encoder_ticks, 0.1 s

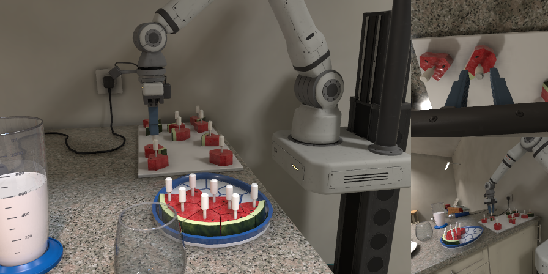R joints -13 24 104 0 52 11, 560 112 85, 1 1 -100, 3 -100 -1, 28. Torso joints 466. Camera 581 1024 323, -16 -95 -28, -99 17 -1
1905,2320,3233,2052,2635,2168,28,466

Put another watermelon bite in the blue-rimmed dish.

1905,2334,3243,2052,2612,2168,9,466
